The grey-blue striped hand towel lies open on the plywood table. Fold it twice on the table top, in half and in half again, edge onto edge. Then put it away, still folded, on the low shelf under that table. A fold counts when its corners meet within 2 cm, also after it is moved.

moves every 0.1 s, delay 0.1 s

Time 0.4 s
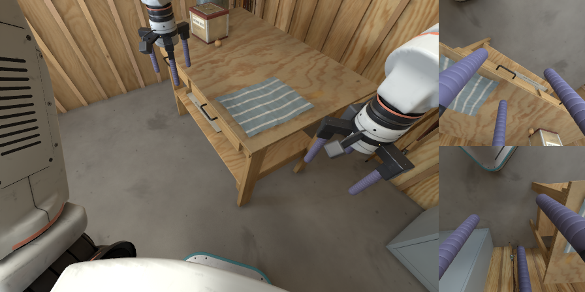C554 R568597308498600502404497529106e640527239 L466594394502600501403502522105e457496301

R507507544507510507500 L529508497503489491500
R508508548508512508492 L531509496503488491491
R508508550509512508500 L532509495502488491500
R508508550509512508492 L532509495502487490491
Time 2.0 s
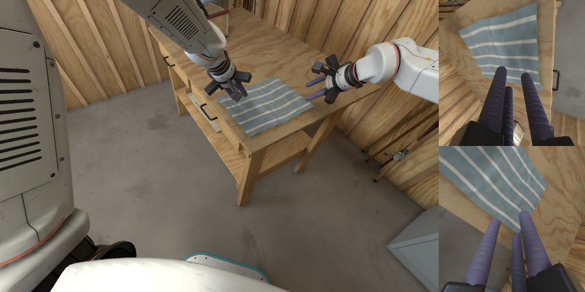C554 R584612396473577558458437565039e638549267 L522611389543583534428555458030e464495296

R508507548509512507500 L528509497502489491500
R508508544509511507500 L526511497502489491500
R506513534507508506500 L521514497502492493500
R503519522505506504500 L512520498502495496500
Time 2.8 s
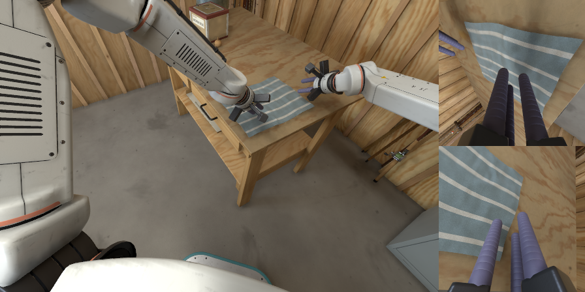C554 R589627420477565573481424562032e631562281 L538627387547574547448567447021e451507316

R499507498 L500508499
L499502499
hold
R499499499
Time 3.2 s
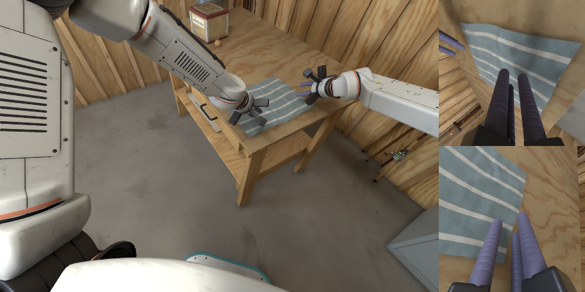C554 R589631420477564573481423561032e631564282 L538630388548574547448567447019e448512321

hold
hold
hold
hold
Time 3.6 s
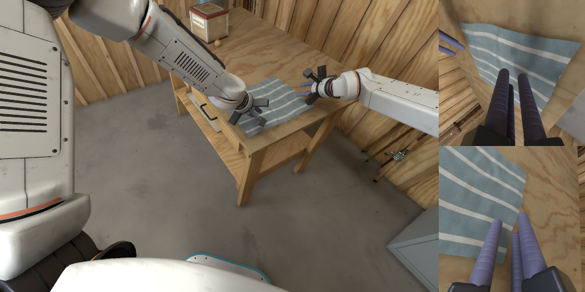C554 R589631420477564573481423561032e631564282 L537630388548574547448567447019e448512321

hold
R498497498 L499499498
hold
hold
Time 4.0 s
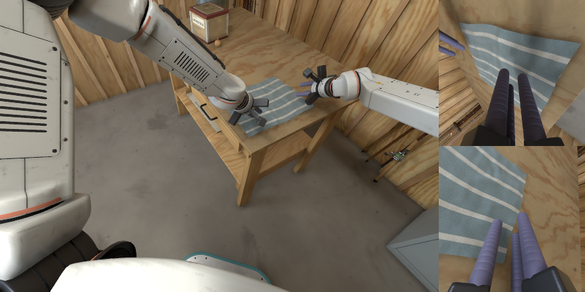C554 R589630420477564573481423561032e631564282 L537630387547574547448567447019e448512321

hold
R498501498 L498501499
R496504496 L498504499
R494508495500501500500 L498508498
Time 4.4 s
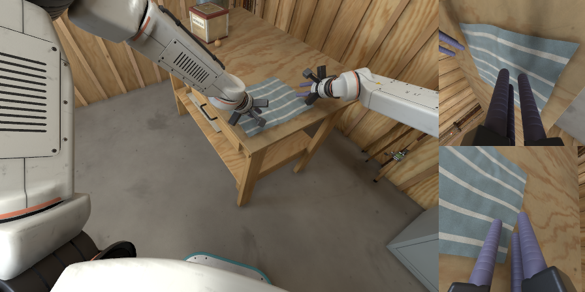C554 R588631420477564573481423561032e631564282 L537630387547574547448567447019e448512321

R493510494 L498510498
R493510494 L498510498
R495510495 L498510498
R497508497 L498509499
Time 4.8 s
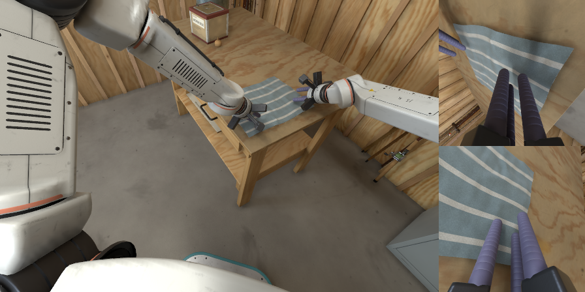C554 R586636418477564573481424562032e631564282 L537635387547574547448567447019e446516324

R498507498 L498507499
R498506499 L499506499
R498505499 L500505499
R499504499 L500504499
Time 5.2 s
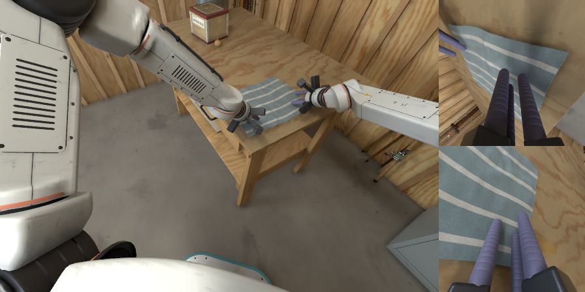C554 R586639418477564573481423562032e631566283 L536639387547574547448567447019e445519327

L499502499
hold
R499501499
hold
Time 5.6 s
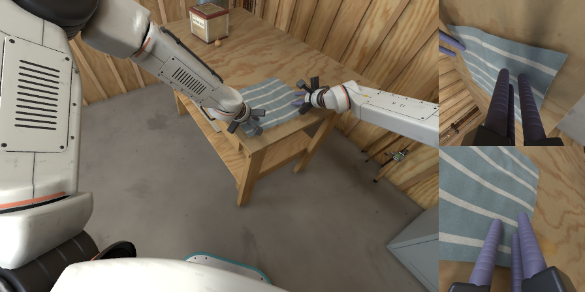C554 R586640418477564573481423561032e631566283 L537639387548574547448567447019e444521328

hold
R501501496 L501501496
R504502492 L504501493
R507502487 L507501487
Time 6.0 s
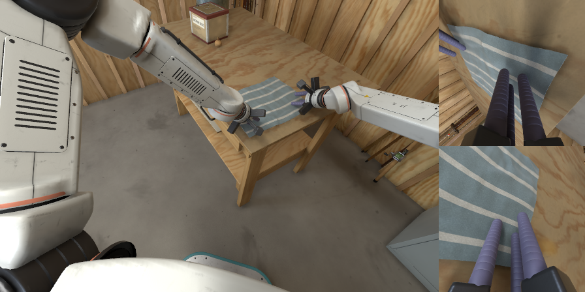C554 R586640417477564573481423561032e631566283 L537639386548574547448567447019e445521328

R510502482 L510501482
R512502480 L512502479
R513502479 L513502478
R513503479 L513502478
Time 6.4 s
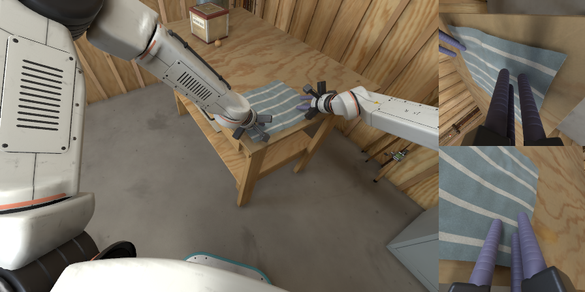C554 R591640410477564574481423561032e636565277 L542639379548574548448567447019e447520328

R513503479 L513502478
R512503479499499500500 L512502479
R511503480 L511502480
R509503485 L509502484
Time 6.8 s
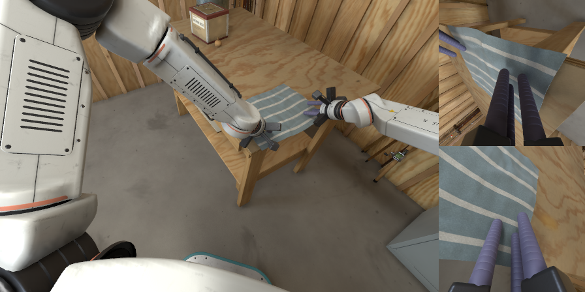C554 R596640402477564574481423561032e641565269 L547639371548574548448567447019e452520327

R505503490 L505502490
R502503494 L502502495
L500502497
hold
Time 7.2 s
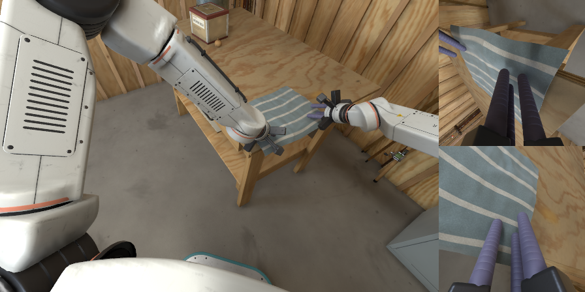C554 R598640399477564574480423561031e643565265 L550639368547574548448567447019e454519327

hold
hold
hold
R500498498 L500497498
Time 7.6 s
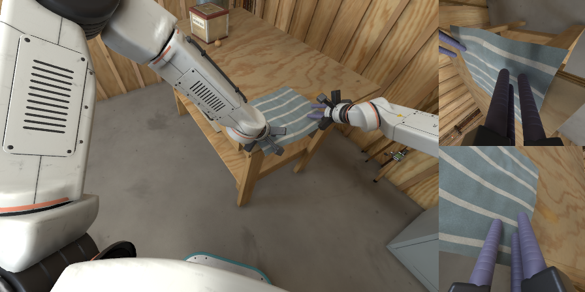C554 R598640399477564573480423561031e643565265 L550639367548574548448567447019e454519327

R501493496 L500492496500501500504
R504486491502500500500 L502485491501502499500
R507482485504500501508 L503480484502504498511
R513487476508500503500 L505482475504507495500
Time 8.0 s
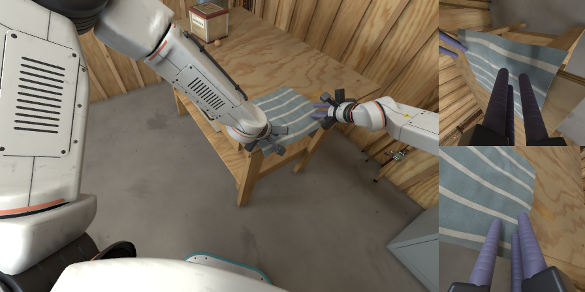C554 R600636396476563574481422560032e644564261 L550635364549573547447568449029e453517324

R518495469511501504517 L506488467505511493510
R519503468512501504500 L507495465506512492500
R518504470512500504509 L507497467506511491516
R513506478510499503500 L505500475505508493500
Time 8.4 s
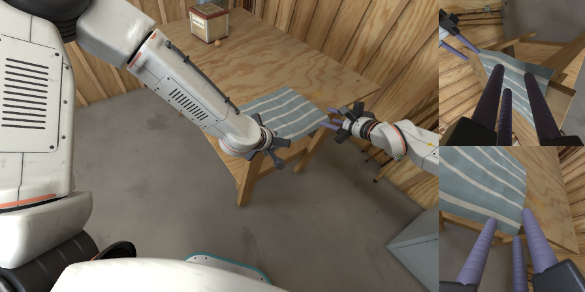C554 R608635384474549584486413547054e651570244 L553631351563564544448577463045e444520328

R505505489507500502500 L502502487504505495500
R501505495505500501500 L501504493503502496500
R501506496504500501500 L500506495502501496500
R501504496504500501500 L500505495502502496500
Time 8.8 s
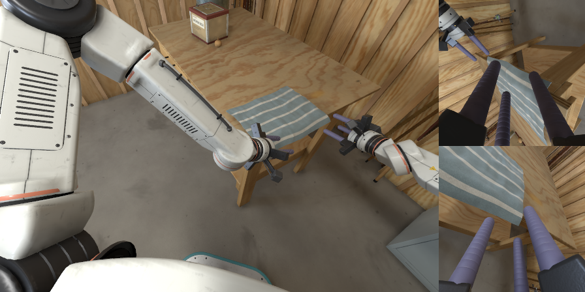C554 R611638379473539588488408538058e653580234 L555632345570557543451582471056e440528333

R501504495504500501500 L500505495502502496500
R501504496504500501509 L500506495502501496517
R500505499504500501500 L500507496502500496500
R499506500504500501500 L499507498502500496500
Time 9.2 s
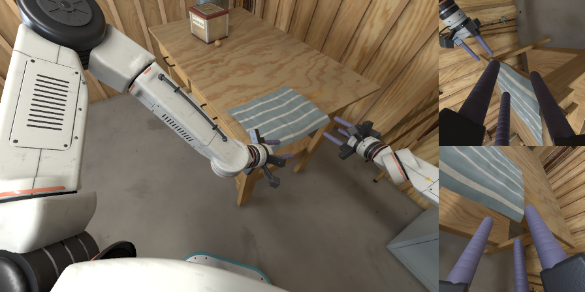C554 R612640378472534590490406532067e653587230 L555635343574551543456586474068e438536337

R498506500503500501500 L499508499502500496500
R499506500503500501500 L499508499502500497500
R499506500504500501500 L499507499502500497500
R499507499504500501503 L500508499503500496507
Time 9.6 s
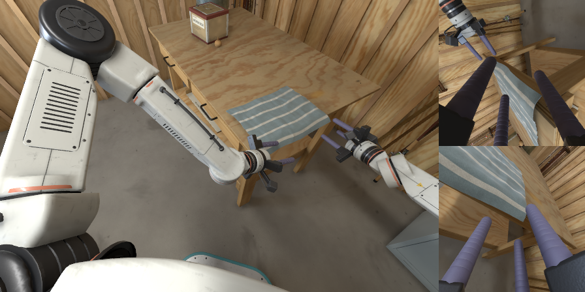C554 R612643378472529591491404528067e652594228 L555639343577546545460589477073e438543340

R499507499504500501500 L500509498503500496500
R499504500503500501500 L499506498502500497500
R499502500 L499502499501500498500
hold
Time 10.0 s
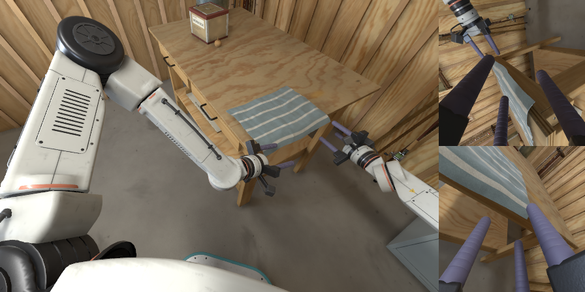C554 R612646378471524593493403523070e650602226 L556642343579541546464591480080e438551342

hold
hold
hold
hold
